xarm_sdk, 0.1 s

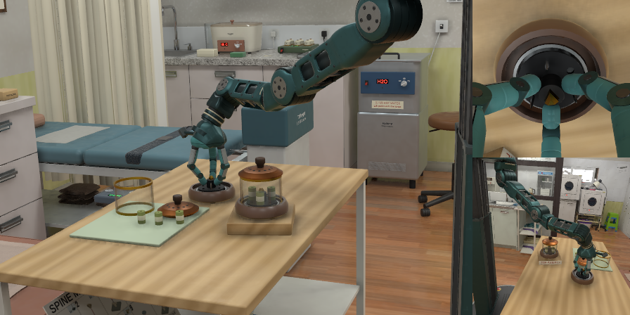R 545 -344 854, -1 0 -100, -83 -55 0, 24, tips 0 -20 152, 18 10 152, -17 10 152. Base. Camera 86 1529 1385, 20 -95 -24, -98 -19 -4
arm.set_servo_cartesian([545.0, -343.9, 853.6, 179.7, 0.3, -56.4])
arm.set_gripper_position(138)
arm.move_thumb(0.0, -20.5, 151.8)
arm.move_index(17.8, 10.3, 152.2)
arm.move_middle(-17.3, 10.0, 152.3)
base.move(0.0, 0.0, 0.0)

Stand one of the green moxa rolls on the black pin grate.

arm.set_servo_cartesian([545.5, -342.1, 879.5, 179.7, 0.3, -56.9])
arm.move_thumb(0.0, -20.2, 151.8)
arm.move_index(16.8, 10.3, 152.2)
arm.move_middle(-17.0, 10.3, 152.2)
base.move(-0.1, 0.0, 0.0)
